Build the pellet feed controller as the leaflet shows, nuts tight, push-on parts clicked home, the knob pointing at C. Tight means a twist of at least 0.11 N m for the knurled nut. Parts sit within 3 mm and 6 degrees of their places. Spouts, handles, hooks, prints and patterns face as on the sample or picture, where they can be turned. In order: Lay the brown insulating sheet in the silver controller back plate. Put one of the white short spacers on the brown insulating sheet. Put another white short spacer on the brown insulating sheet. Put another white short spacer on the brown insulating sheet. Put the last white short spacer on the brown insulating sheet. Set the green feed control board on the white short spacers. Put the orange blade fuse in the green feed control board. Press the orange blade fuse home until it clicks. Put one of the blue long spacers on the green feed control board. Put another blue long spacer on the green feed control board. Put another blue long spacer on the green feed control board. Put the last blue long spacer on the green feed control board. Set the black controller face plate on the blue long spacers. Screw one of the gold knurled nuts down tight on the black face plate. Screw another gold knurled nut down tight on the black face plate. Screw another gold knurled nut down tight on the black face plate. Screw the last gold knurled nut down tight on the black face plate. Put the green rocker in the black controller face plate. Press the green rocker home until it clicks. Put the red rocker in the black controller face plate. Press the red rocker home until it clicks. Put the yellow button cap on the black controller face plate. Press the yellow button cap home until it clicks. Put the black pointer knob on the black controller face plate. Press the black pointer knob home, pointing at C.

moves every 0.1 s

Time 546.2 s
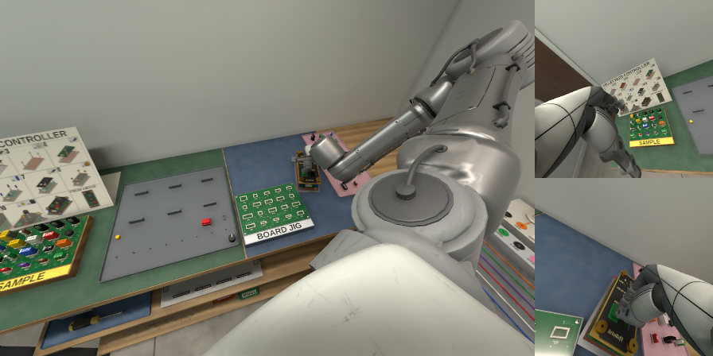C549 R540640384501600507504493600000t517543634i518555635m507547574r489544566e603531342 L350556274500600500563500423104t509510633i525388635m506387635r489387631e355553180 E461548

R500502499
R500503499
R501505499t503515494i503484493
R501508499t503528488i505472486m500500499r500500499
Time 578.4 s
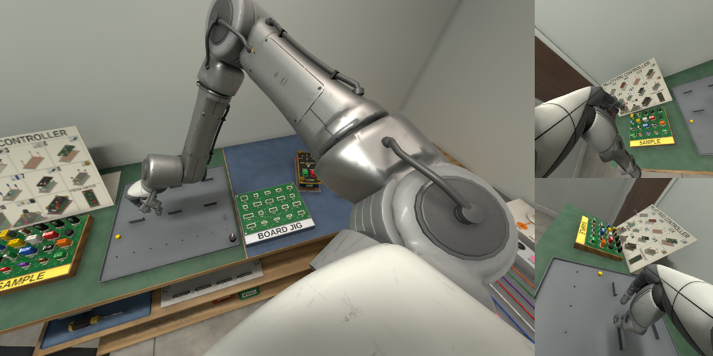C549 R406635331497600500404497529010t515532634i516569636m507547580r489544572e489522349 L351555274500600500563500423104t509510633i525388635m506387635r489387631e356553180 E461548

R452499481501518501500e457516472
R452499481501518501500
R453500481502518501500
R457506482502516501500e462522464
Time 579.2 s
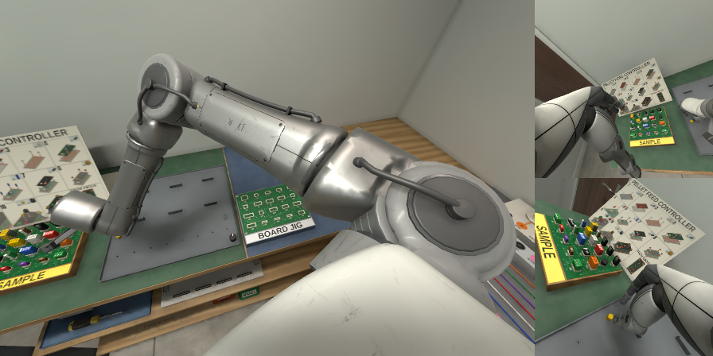C548 R375642319497600502423497564010t515532634i516569636m507547580r489544572e464540330 L351555275500600500563500423104t509510633i525388635m506387635r489387631e356552181 E461548

R501504499
hold
R501500498500500500500
R501499500
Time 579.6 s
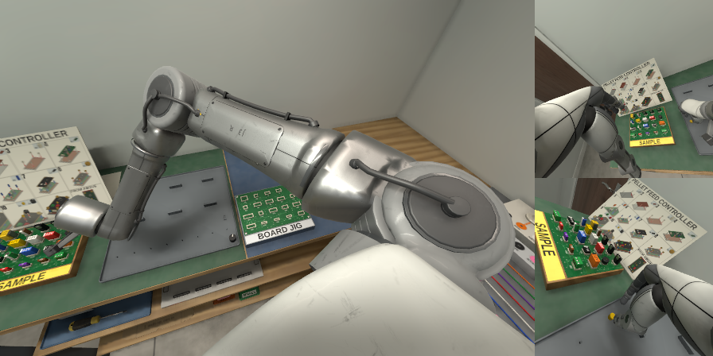C549 R374644319497600503423496564010t515532634i516569636m507547580r489544572e464544330 L351556274500600500563500423104t509510633i525388635m506387635r489387631e356553181 E461548

hold
hold
hold
R503498500
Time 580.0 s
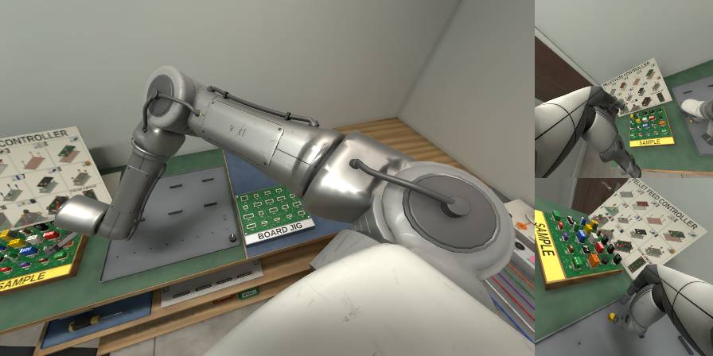C549 R374644319497600502423496564010t515532634i516569636m507547580r489544572e464544330 L351556274500600500563500423104t509510633i525388635m506387635r489387631e356553180 E461548

hold
hold
R502499501
hold
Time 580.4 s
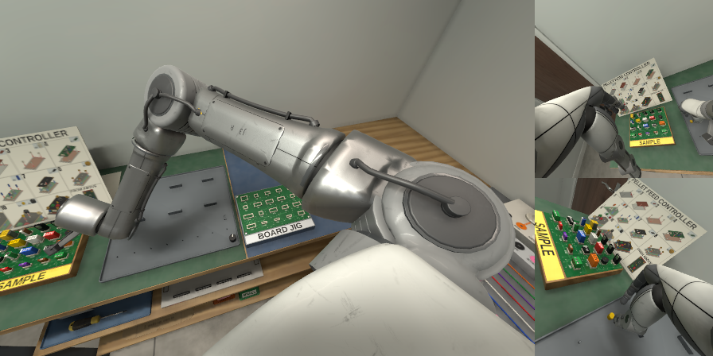C549 R375644320497600502423496564010t515532634i516569636m507547580r489544572e465543331 L351556274500600500563500423104t509510633i525388635m506387635r489387631e356553181 E461548

R502499500
R502503500
R502512501e501521502
R502519501e505529504
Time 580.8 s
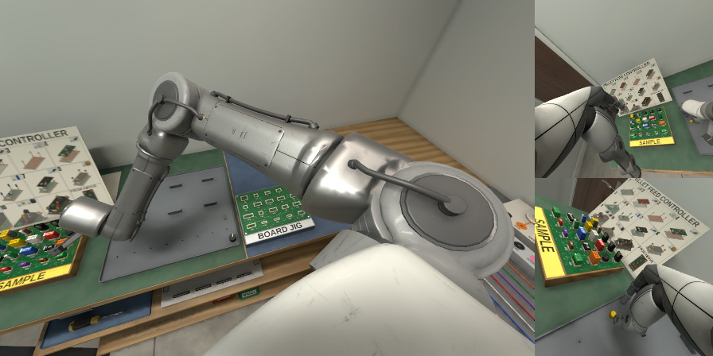C549 R375648320497600502423496564010t515532634i516569636m507547580r489544572e465546331 L351555274500600500563500423104t509510633i525388635m506387635r489387631e356553181 E461548

R502519501
R502514501
R502511500
R502507499
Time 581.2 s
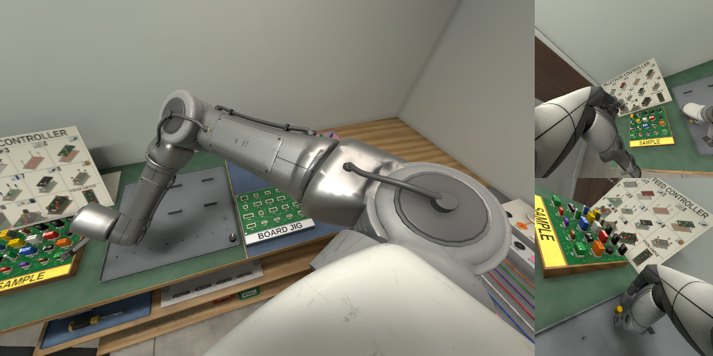C549 R375654320497600502423496564010t515532634i516569636m507547580r489544572e466554331 L351555274500600500563500423104t509510633i525388635m506387635r489387631e356553181 E461548

hold
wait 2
Rt501503500i501495499
Rt501505500i501493499
Ri501494500
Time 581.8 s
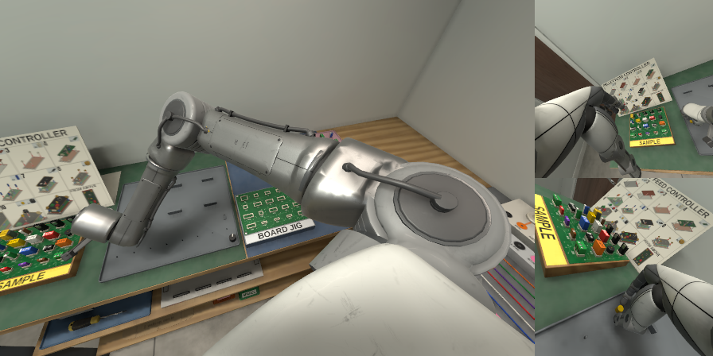C549 R375654320497600502423496564006t516534634i517566635m507547580r489544572e466555331 L351555274500600500563500423104t509510633i525388635m506387635r489387631e356553181 E461548

Rt500504500i500496500
Rt500503500i500496500
Rt500501500i500498500
Rt500505498i501494498m500500498r500500498
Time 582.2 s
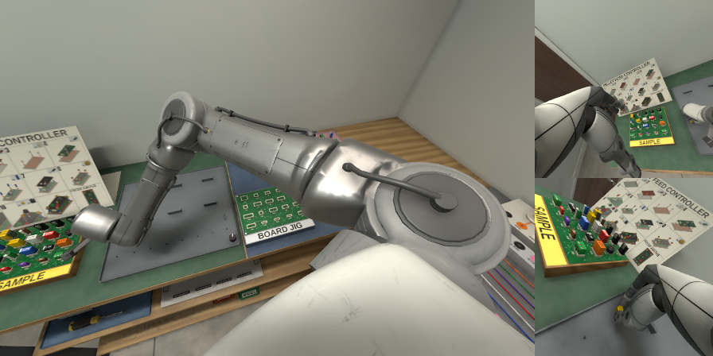C549 R375654320497600502423496564002t516536634i517563636m507547580r489544572e466555331 L351555274500600500563500423104t509510633i525388635m506387635r489387631e356553181 E461548

Rt500508497i501492497m500500496r500500497
Rt500508497r500500497
Rt500509498i501492498m500500497r500500497
Rt500509498m500500497r500500497
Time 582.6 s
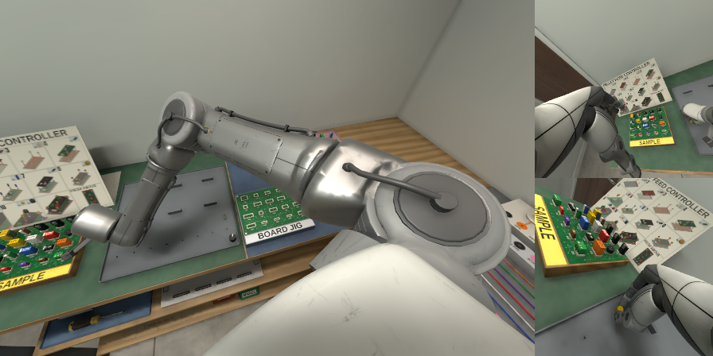C549 R375654320497600502423496564001t516537634i517562635m507547576r489544568e466555331 L351555274500600500563500423104t509510633i525388635m506387635r489387631e356553181 E461548

Rt500508498m500500497r500500497
Rt500508498m500500497r500500497
R502497500t500508498m500500497r500501497
R502493500
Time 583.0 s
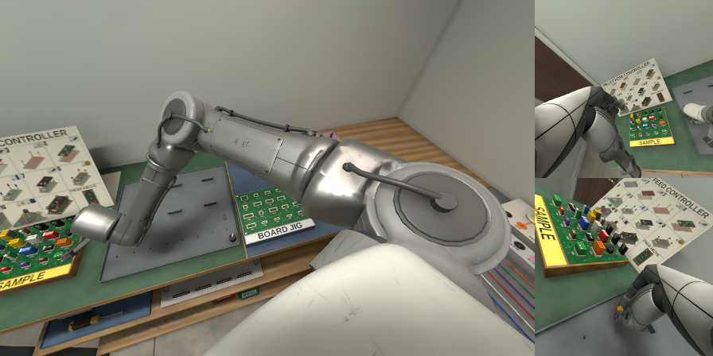C549 R375654320497600502423496564001t516537634i517561636m507548572r489544564e466555331 L351555274500600500563500423104t509510633i525388635m506387635r489387631e356553181 E461548

R501486500t500509498m500500497r500501497
R501479500t500509497m500500497r500501497
R504471501t500509497m500500497e501476503
R510463503500498500500t500508497m500501497r500501498e507467509
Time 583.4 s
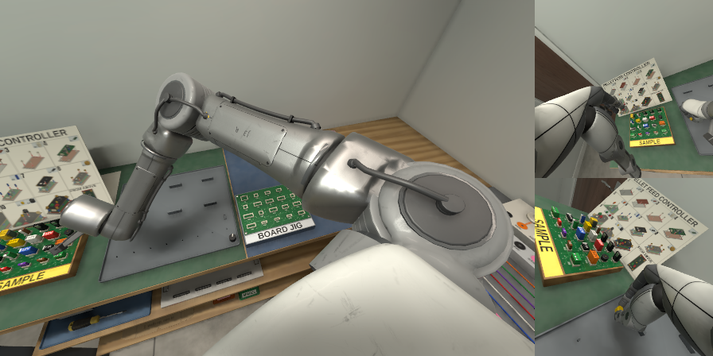C549 R376644320497600503423496564001t516537634i517562636m507548569r489546561e467547333 L351555274500600500563500423104t509510633i525388635m506387635r489387631e356553181 E461548

R520463508500496500500t500508498e516467517
R534475515500494500500t500508498e527474526
R545488519500492499500
R549495522499491499500t500508498
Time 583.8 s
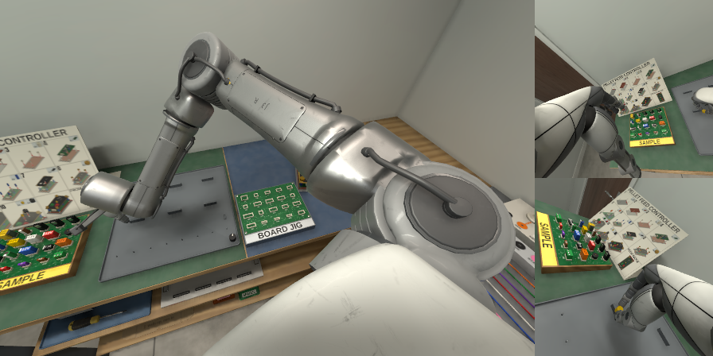C549 R390634327496600503417495556002t516537634i517561636m507549568r489546560e478535344 L351555274500600500563500423104t509510633i525388635m506387635r489387631e356553181 E461548

R550499522499490499500t500508498e543496532
R551501521499490500500t500508498e545495529
R551500521500490500500t500508498
R551501521500491499500t500508498
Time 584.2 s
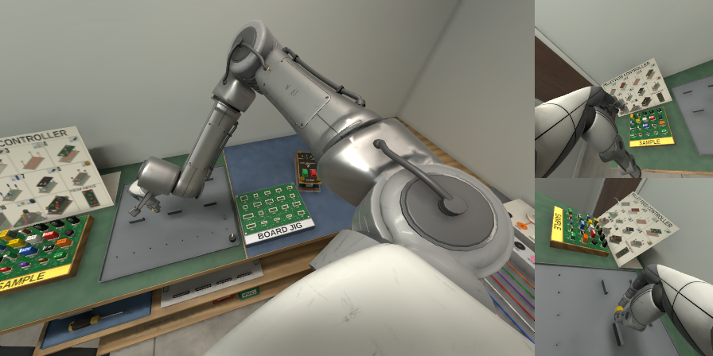C549 R411634336496600502410495544002t516537634i517561636m507549568r489546560e498534357 L351555274500600500563500423104t509510633i525388635m506387635r489387631e355553180 E461548

R550501521499491499500t500508498
R550501521499490499500t500508497e551497517
R551500522499490499500t500508497e551495513
R551500521500490500500t500508497e552496510
